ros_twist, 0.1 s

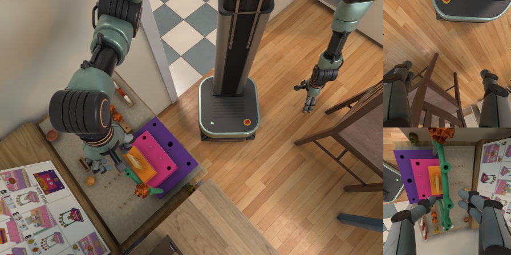R 511 -406 1070, 14 -17 -97, 65 -73 22, 42, tips 0 -30 146, 12 29 146, -12 29 147. L 144 333 624, -4 12 -99, -100 1 4, 126, tips 0 75 145, 12 -74 147, -12 -74 147. Base. Camera 600 -170 1592, -30 -6 -95, 0 100 -7

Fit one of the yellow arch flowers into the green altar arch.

right_twist: {linear: {x: -0.029, y: 0.016, z: 0.124}, angular: {x: 0.00, y: -0.02, z: 0.09}}
right_gripper: {position: 0.042}
right_thumb: {thumb_x: 0.000, thumb_y: 0.000, thumb_z: 0.000}
right_index: {index_x: 0.000, index_y: 0.000, index_z: 0.000}
right_middle: {middle_x: 0.000, middle_y: 0.000, middle_z: 0.000}
left_twist: {linear: {x: 0.000, y: 0.000, z: 0.000}, angular: {x: 0.00, y: 0.00, z: 0.00}}
left_gripper: {position: 0.126}
left_thumb: {thumb_x: 0.000, thumb_y: 0.000, thumb_z: 0.000}
left_index: {index_x: 0.000, index_y: 0.000, index_z: 0.000}
left_middle: {middle_x: 0.000, middle_y: 0.000, middle_z: 0.000}
cmd_vel: {linear: {x: 0.000, y: 0.000}, angular: {z: 0.00}}
